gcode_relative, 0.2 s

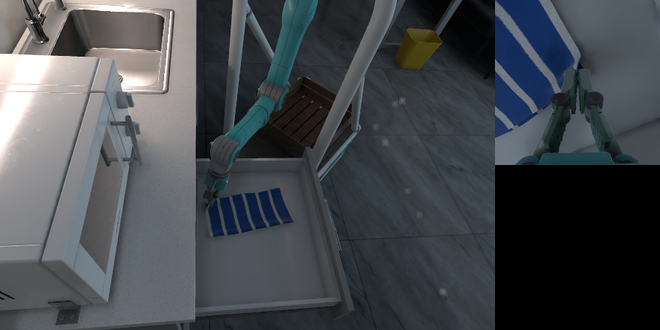R 848 113 670, 24 -1 -97, 41 -90 11, 2. Camera 1255 478 1629, -51 -31 -80, -63 77 11

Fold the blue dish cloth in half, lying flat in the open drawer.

G91 G1 X2.1 Y-0.6 Z-4.1 A0.0 B0.2 C0.0 S15.8
